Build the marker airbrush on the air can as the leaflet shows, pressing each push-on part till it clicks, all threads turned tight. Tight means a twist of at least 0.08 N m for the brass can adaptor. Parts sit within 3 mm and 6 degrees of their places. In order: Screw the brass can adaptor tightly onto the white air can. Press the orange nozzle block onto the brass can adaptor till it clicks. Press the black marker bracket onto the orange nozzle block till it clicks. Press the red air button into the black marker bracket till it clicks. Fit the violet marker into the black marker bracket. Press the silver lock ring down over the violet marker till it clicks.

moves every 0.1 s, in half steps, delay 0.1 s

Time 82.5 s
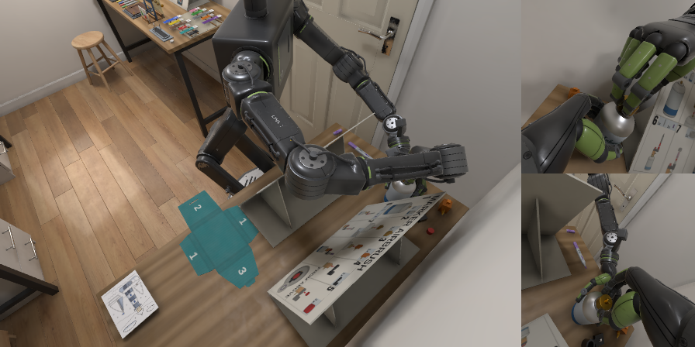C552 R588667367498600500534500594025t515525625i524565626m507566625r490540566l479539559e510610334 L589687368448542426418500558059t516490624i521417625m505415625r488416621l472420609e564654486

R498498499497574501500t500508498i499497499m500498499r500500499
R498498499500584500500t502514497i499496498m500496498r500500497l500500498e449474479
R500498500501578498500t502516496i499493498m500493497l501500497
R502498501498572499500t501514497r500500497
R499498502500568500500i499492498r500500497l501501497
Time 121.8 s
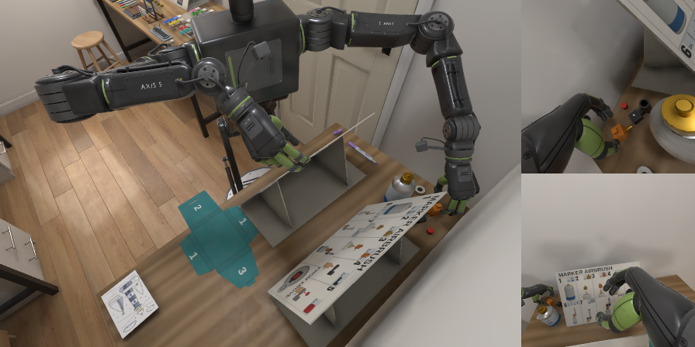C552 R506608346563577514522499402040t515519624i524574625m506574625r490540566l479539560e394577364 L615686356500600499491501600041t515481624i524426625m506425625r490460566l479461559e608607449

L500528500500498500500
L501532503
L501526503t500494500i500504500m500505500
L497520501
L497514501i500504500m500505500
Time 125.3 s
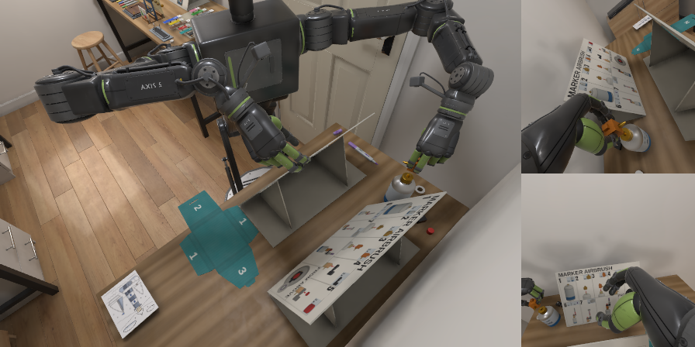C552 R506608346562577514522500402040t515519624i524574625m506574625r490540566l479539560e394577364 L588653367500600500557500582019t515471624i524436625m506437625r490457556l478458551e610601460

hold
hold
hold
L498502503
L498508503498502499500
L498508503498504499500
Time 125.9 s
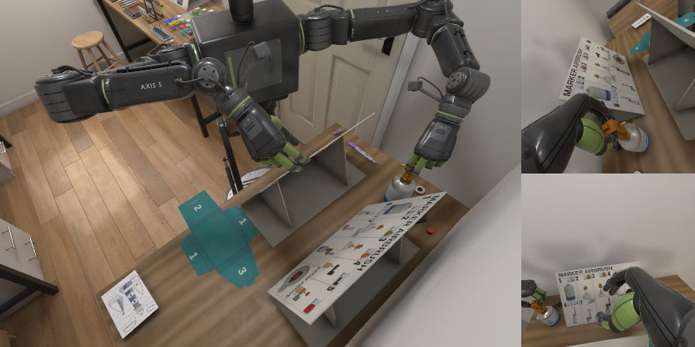C552 R506608346563577514522499402040t515519624i524574625m506574625r490540566l479539560e394577364 L588654367500600501557500582019t515471624i524436625m506437625r490457556l478458551e610601460

L498506503498504499500
L499506502
L497506501
L497504501e499496497
L497504501e499494497
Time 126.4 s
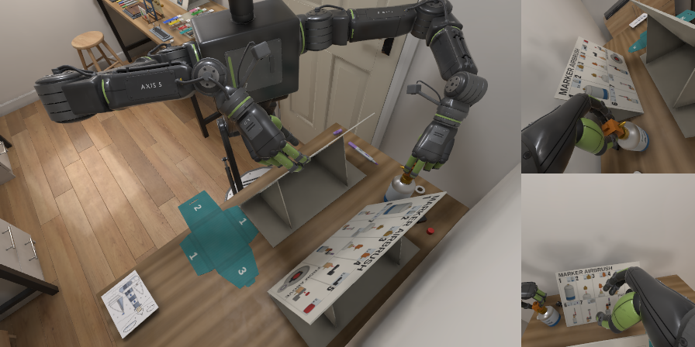C552 R506608346563577514522499402040t515519624i524574625m506574625r490540566l479539560e394577364 L588657368500600500559500581019t515471624i524436625m506437625r490457556l478458551e610602460

hold
hold
hold
L498504503
L498512503499500502500t500490498i499505499m500506498
Lt500497499i500502499m500502499
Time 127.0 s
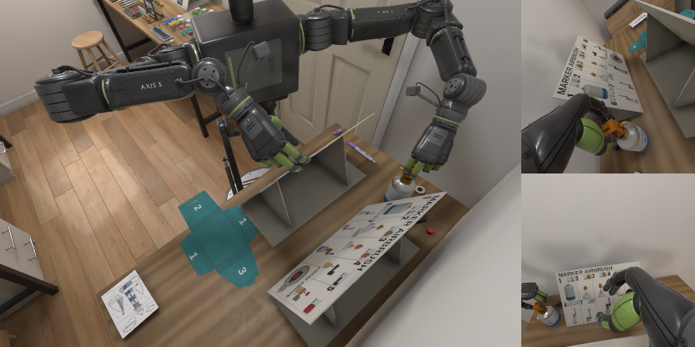C552 R506608346563577514522499402040t515519624i524574625m506574625r490540566l479539560e394577364 L588658368500600499559500581019t515471624i524436625m506437625r490457556l478458551e610602460

Lt500501500i500499500m500499500
Lt500503500i500496500m500497500
Lt500505500i500495500m500495500
Lt500504500
Lm500496500r500502502l500501502
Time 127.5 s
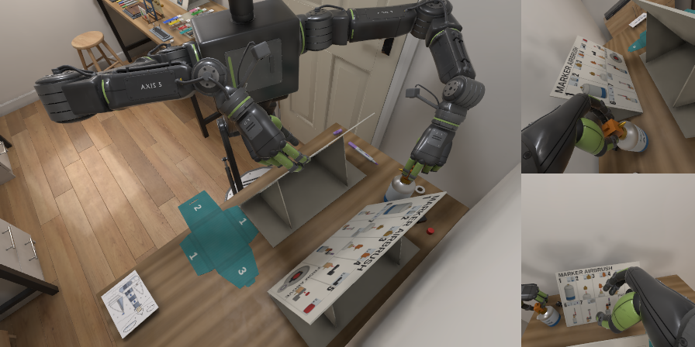C552 R506608346563577514522499402040t515519624i524574625m506574625r490540566l479539560e394577364 L588660368499600499559501581026t515474624i524433625m506434625r490457556l478458551e610602460

Lr500501504l500501503
Li500499500r500503505l501502506
Lr500501506l500501503
L497492501r500500504
L497478501r500500504l500500502
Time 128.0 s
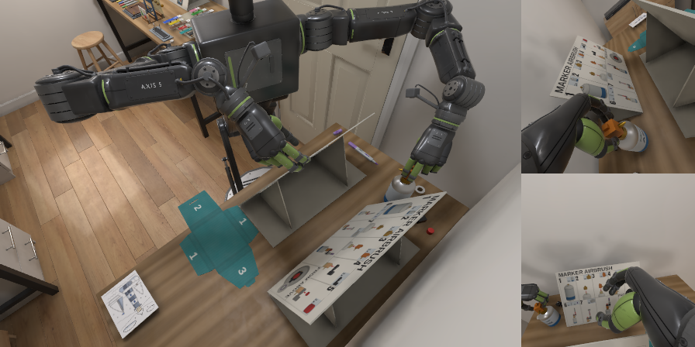C552 R506608346563577514522499402040t515519624i524574625m506574625r490540566l479539560e394577364 L588660368499600499559501581032t515477624i524430625m506430625r490460561l478460556e610602460

L497464501t500495500i500503500m500505500r500500503l501501504
L501462496
L503470492501502498500t500495500i500503500m500505500
L502482494t500495500i500503500m500505500
Lt500496500i500503500m500505500
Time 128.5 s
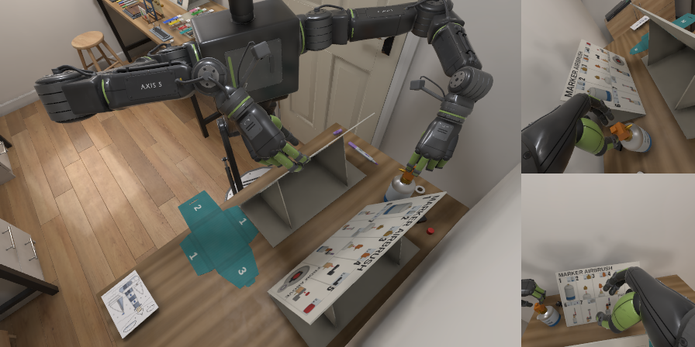C552 R506608346563577514522499402040t515519624i524574625m506574625r490540566l479539560e394577364 L589653367500600499560501580023t515472624i524433625m506435625r490460566l479461559e610601459

L499498502t500496500i500503501m500505500
Lt500496500i500504501m500505500
Lt500496500i500504500m500505500
L497500501t500496500i500507500m500505500
Lt500495500i500506500m500505500
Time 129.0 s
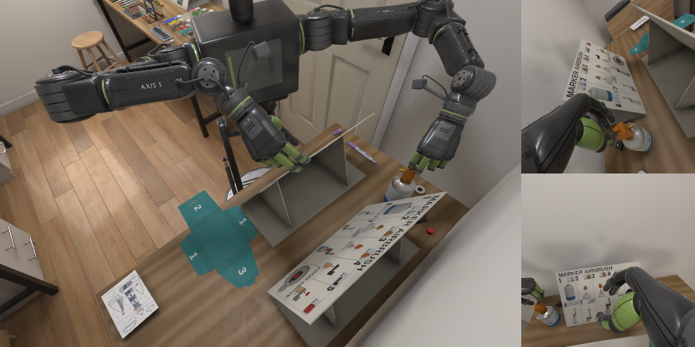C552 R506608346563577514522499402040t515519624i524574625m506574625r490540566l479539560e394577364 L589652366500600499560500580011t515466624i524438626m506442625r490460566l479461559e609600459

L497500501t500495500i500506500m500505500
L497506501t500495500i500507500m500504500
L496514502t500495500
L498518503t500497499i499503499m500502499
L498526503t501492498i499505498m500505498r500500498l500500499
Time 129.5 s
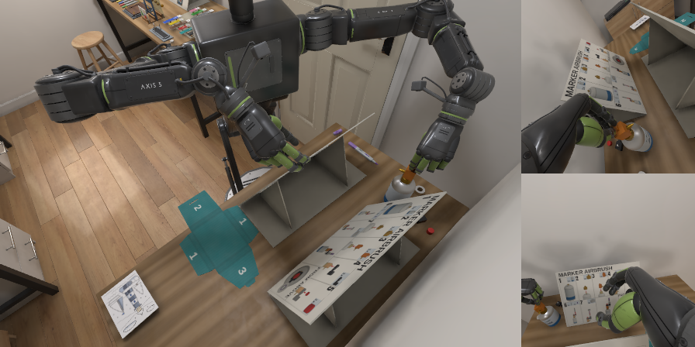C552 R506608346563577514522499402040t515519624i524574625m506574625r490540566l479539560e394577364 L589653366500600499560501580000t515460625i524447627m506449626r490460566l479461559e610601459

L499530502r500500497l500500497
L498532503504500501500i499505498
L498534503r500500497l501500497
L499532504r500499498l500499498
L501522503
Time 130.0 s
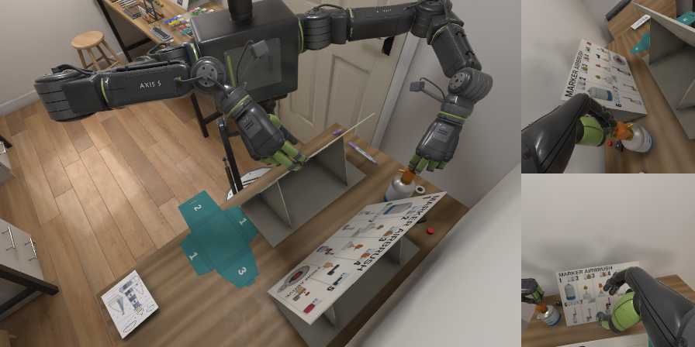C552 R505608346563577514522499402040t515519624i524574625m506574625r490540566l479539560e394577364 L589654366500600498559501581000t514458624i524447626m506450626r490460562l479461556e610601458

L501510503
L499496502
L497486501t501493498r500500499
L496486502
Lt501492497i499504499
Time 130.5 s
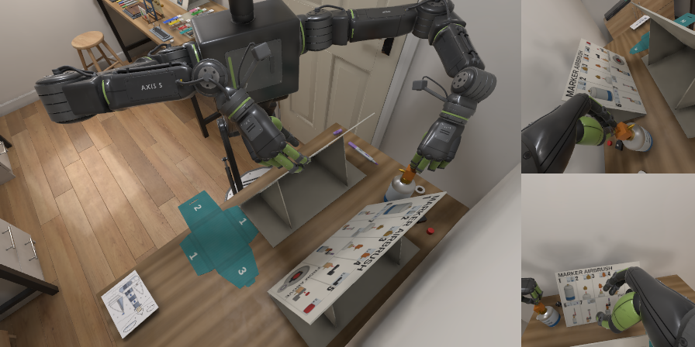C552 R506608345562577514522500402040t515519624i524574625m506574625r490540566l479539560e394577364 L589652366500600500560500580000t515457624i524449625m506450626r490459561l478460555e609601458

Lr500500499l501500499
Lt501491496i499505498m499504497r500499498
Lt501491497l500499498
Lt501489496i498506498m499506497
L497490501t501488496i498505498m500505497
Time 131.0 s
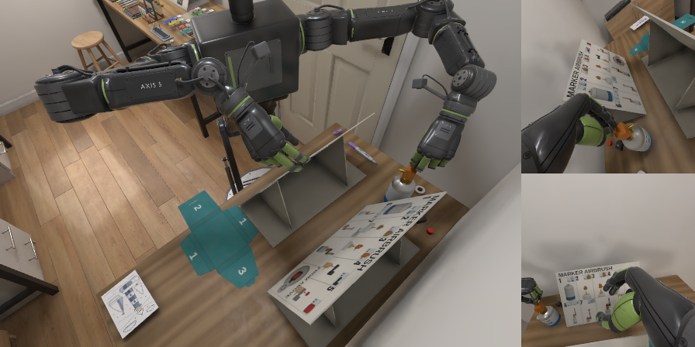C552 R506608346563577514522499402040t515519624i524574625m506574625r490540566l479539560e394577364 L589652366500600500560500580000t515457624i524450625m506450625r490458559l478459553e609601459

L497470501t501499499i500497500m501496500r500501502l500501501e499486502
L501454496499498502500t500515500i501486501m501482501r500502504l501502503
L510456478503488507500t500524501i501477500m500478501r500502504l501503504
L518474464505480510500t500523501i500484500m500481500r500502504
L525506461506474513500i499488499r500500502l500500502
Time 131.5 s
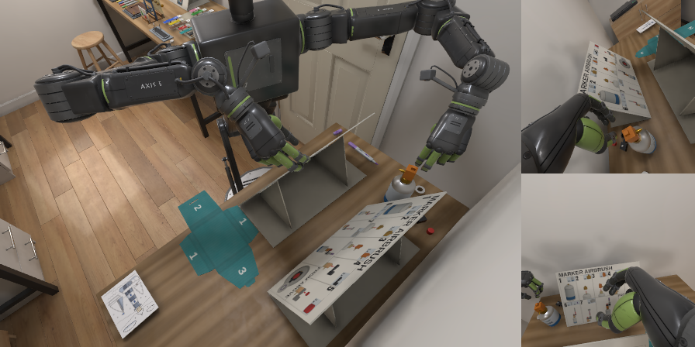C552 R506608346563577514522499402040t515519624i524574625m506574625r490540566l479539560e394577364 L591644363496600501555501584026t515473625i524433626m506431626r490460563l479462556e609598457

L534536474505470515500r500500502l500500502
L542550498501466513500
L546556525498466511500r500500502l500500501
L548560543495466511500l500499501
L547562549495466511500
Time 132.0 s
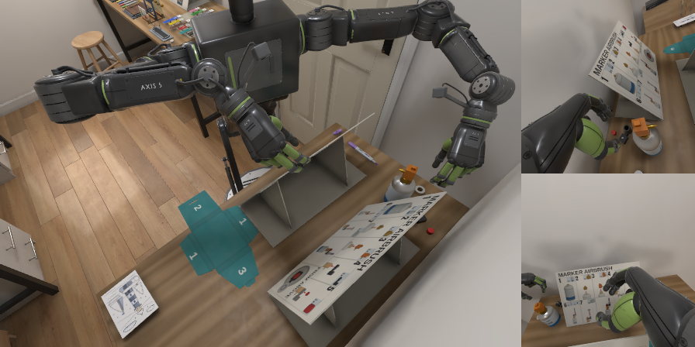C552 R506608346563577514522500402040t515519624i524574625m506574625r490540566l479539560e394577364 L602656362483599500527505596041t515481624i523425625m507425625r491460566l479462559e609602457

L546564547497466512500
L540564533498468513500
L533560515500470514500
L526556493502472518500e501510479
L514548468505474522500e500508452
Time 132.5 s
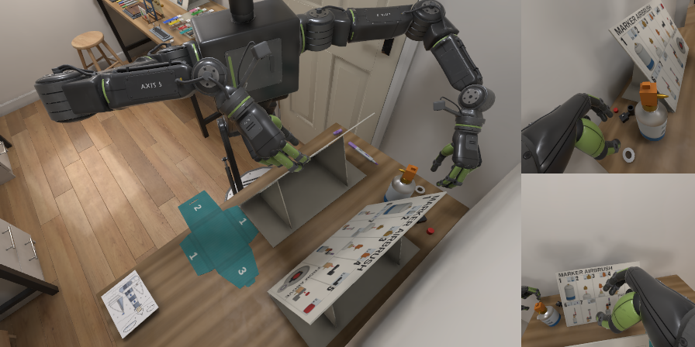C552 R506608346563577514522499402040t515519624i524574625m506574625r490540566l479539560e394577364 L613673370471595491496508600041t515482625i523425625m507425625r490460566l479461559e610607468

L502540449504478524500
L494540443505482522500
L488540449502484518500
L482536462501488513500
L482534476502494508500e490532472
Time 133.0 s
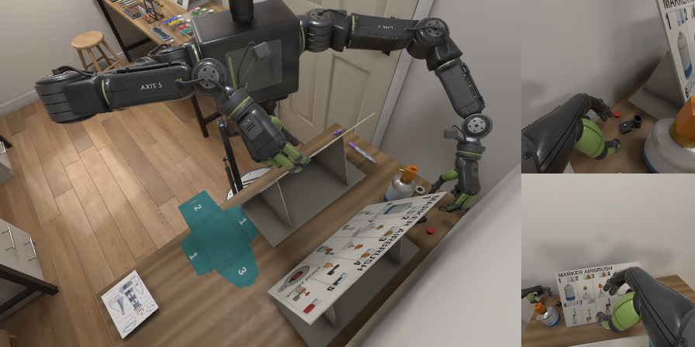C552 R506608345563577514522500402040t515519624i524574625m506574625r490540566l479539560e394577364 L612685356454588488477501597041t515482625i523425625m507425625r490460566l479461559e609613452

L483528486e491532485
L484522495500498500500e494524494
L489510498
hold
hold
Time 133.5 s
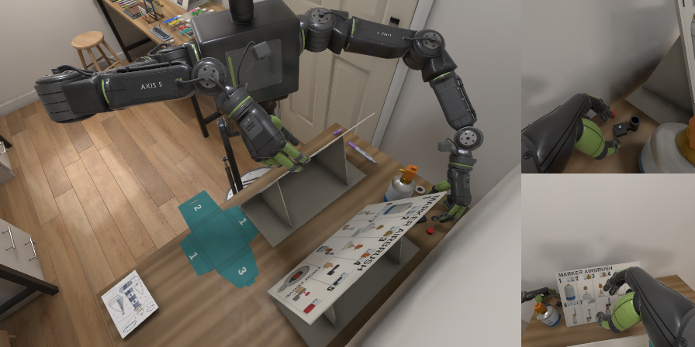C552 R506608346563577514522499402040t515519624i524574625m506574625r490540566l479539560e394577364 L609692353452587488475500597041t515482625i523425625m507425625r490460566l479461559e607619448

hold
L491508496500504500500t500498500m500501500
L480522490500508500500t500493499i500502500m500503499r500499499l500500499
L478528490500508500500t500496500i500501500m500501500r500499500l501500500
L480524494t500492499i500504500m500504500r500499498l500500498e491526492
L485518497t500497500i500504500m500504500r499500500l500500501e493522496
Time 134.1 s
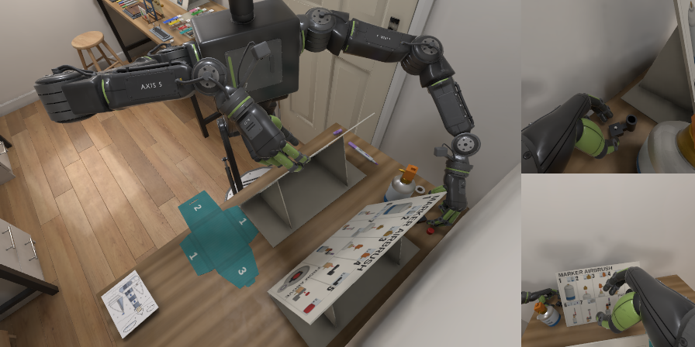C552 R506608346563577514522500402040t515519624i524574625m506574625r490540566l479539560e394577364 L606696351451587490479500598035t515477624i523427625m506427625r491460566l479461559e606622445

L488514500t500497500m500505500e495512492
Lt500498500i500504500m500504500
Lt500497500i500504500m500504500r500500501
L495502504i500504500
Lt500497500i500504500m500504500
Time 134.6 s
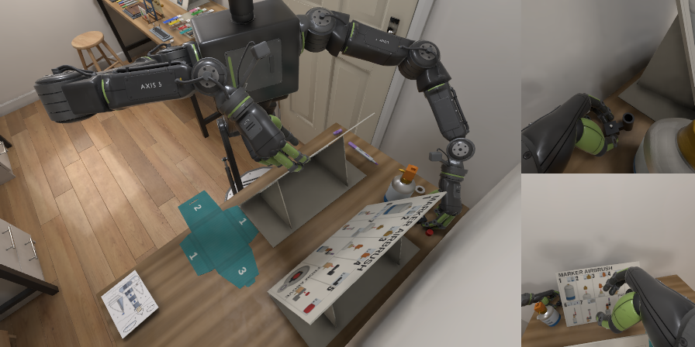C552 R506608346563577514522499402040t515519624i524574625m506574625r490540566l479539560e394577364 L604699350451587489479500598024t515472624i523433625m507433625r490460566l478461560e605625444

Lt500502500i500504500
Lt500501500i500499500m500499501
Lt500495499i500501500m499501500r500500499l500500499
Lt501488498i500503499m499503499r500500497l501500497
L498500503t501486496i499506498m499505498
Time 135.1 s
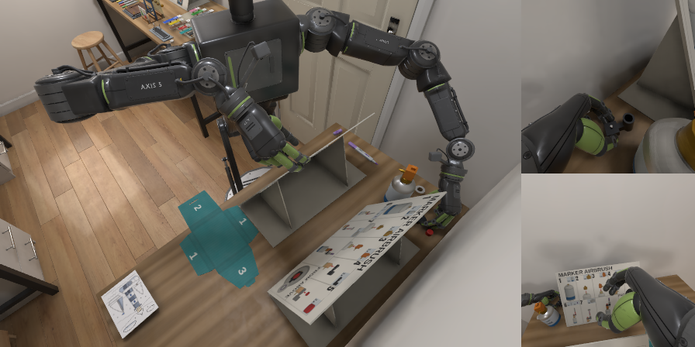C552 R506608346563577514522499402040t515519624i524574625m506574625r490540566l479539560e394577364 L604699351451587489479500598022t515471624i524435625m507434625r490460566l478461559e605625444

L508482505m500506498r500500497l501499497
L519460508500502500500t501488497i499508498m500507498r500500497l501500497
L515430510500504500500t500493499i500506499m500505499l501500498
L501410510500506500500r500500497l500500498
L488400511500508500500t500492498i499504499l500500498
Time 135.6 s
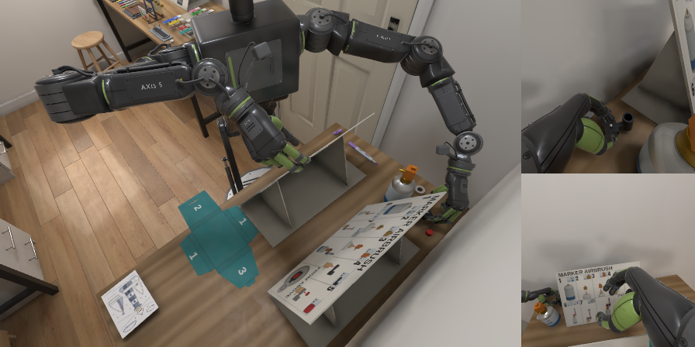C552 R506608346562577514522500402040t515519624i524574625m506574625r490540566l479539560e394577364 L607691352451587490481500598020t515470624i524436625m507435625r490460561l479461555e606621447

L476398511500512500500t501489497i499505499r500499497l500500498e510454521
L467400510500514500500t501488496m500505498r500499497l500499498e507456519
L462400511500516500500t501487496i499506498m500506498
L462402511500520500500i499507498r500499498l500499499
L465406513500526500500l500499499
